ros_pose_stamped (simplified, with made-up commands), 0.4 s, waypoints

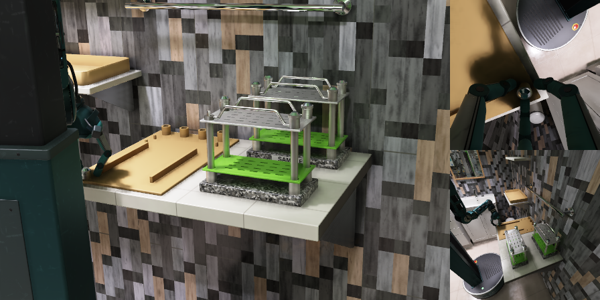R 334 62 24, 0 0 -100, -29 96 0, 36, tips 0 -26 152, 23 13 152, -22 13 152. Base. Camera -945 -521 525, 93 18 -32, 18 -98 -3
pose: {position: {x: 0.3338, y: 0.0621, z: 0.0238}, orientation: {x: -0.144, y: 0.990, z: 0.002, w: 0.002}}
gripper: {position: 0.0358}
thumb: {thumb_x: 0.0000, thumb_y: -0.0263, thumb_z: 0.1520}
index: {index_x: 0.0228, index_y: 0.0132, index_z: 0.1523}
middle: {middle_x: -0.0225, middle_y: 0.0130, middle_z: 0.1523}
base: {forward: 0.0000, left: 0.0000, turn_left: 0.000}

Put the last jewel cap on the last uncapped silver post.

pose: {position: {x: 0.3338, y: 0.0621, z: 0.0238}, orientation: {x: -0.144, y: 0.990, z: 0.002, w: 0.001}}
gripper: {position: 0.0000}
thumb: {thumb_x: 0.0000, thumb_y: -0.0038, thumb_z: 0.1437}
index: {index_x: -0.0041, index_y: -0.0024, index_z: 0.1387}
middle: {middle_x: 0.0039, middle_y: -0.0026, middle_z: 0.1387}
